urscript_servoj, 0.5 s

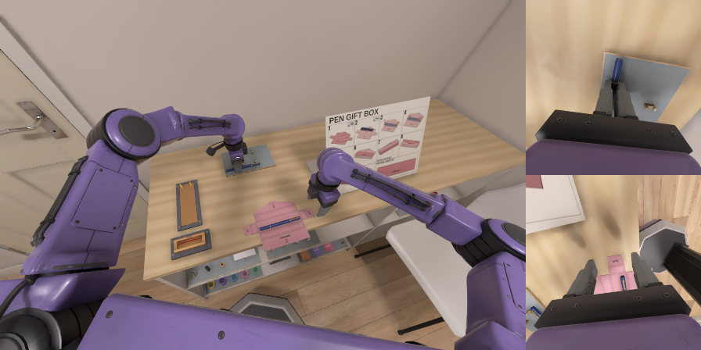R joints 70 41 100 105 -69 -111 -16, 473 -127 832, 0 0 -100, -90 -43 0, 62. L joints 107 13 32 62 -24 -66 -22, 623 187 803, 0 0 -100, 91 41 0, 11. Torso joints 703. Base. Head 8 52. Camera 125 10 1412, 61 9 -79, 14 -99 0
servoj([1.2250, 0.7119, 1.7455, 1.8389, -1.2083, -1.9313, -0.2831]) # right
rq_move(87) # right
servoj([1.8611, 0.2194, 0.5660, 1.0761, -0.4274, -1.1582, -0.3859]) # left
rq_move(226) # left
set_torso([0.703])
set_base([0.000, 0.000, 0.0000])
set_head([0.1389, 0.9074])

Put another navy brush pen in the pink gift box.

servoj([1.2250, 0.7127, 1.7455, 1.8403, -1.2085, -1.9312, -0.2826]) # right
servoj([1.8951, 0.2258, 0.5663, 1.1006, -0.4178, -1.1747, -0.3749]) # left
rq_move(235) # left
set_base([0.000, 0.000, 0.0004])
